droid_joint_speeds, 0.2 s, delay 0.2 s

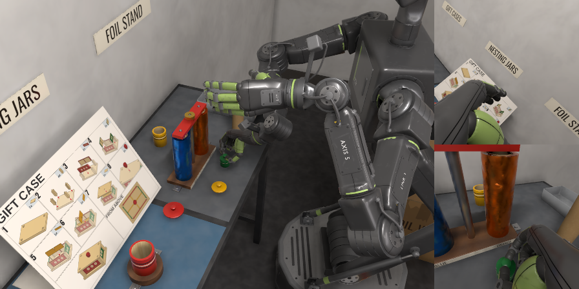R joints 74 -4 -101 90 -147 105 -17, 479 85 26, 44 28 -85, 53 -85 0, 4, tips 19 33 106, 18 58 107, 6 45 63, -10 43 56, -22 42 51. L joints 41 65 6 132 64 -73 109, 452 271 435, 60 -75 -26, -79 -61 -4, 96, tips 15 12 123, 21 -106 124, 4 -106 125, -13 -107 122, -28 -104 102. Torso joints 370. Base. Camera 410 1065 942, 7 -75 -66, -100 -9 0

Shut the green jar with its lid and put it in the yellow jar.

[0.28, 0.11, 0.24, 0.36, 0.26, 0.26, -0.09, 1.00, 0.000, -0.015, 0.005, -0.005, 0.013, 0.001, 0.000, -0.005, 0.009, 0.000, 0.000, 0.000, 0.000, 0.000, 0.000, 0.00, 0.00, 0.00, 0.01, 0.00, 0.00, 0.00, 0.00, 0.000, 0.000, 0.000, 0.000, 0.000, 0.000, 0.000, 0.000, 0.000, 0.000, 0.000, 0.000, 0.000, 0.000, 0.000, 0.001, 0.000, 0.000, 0.00]
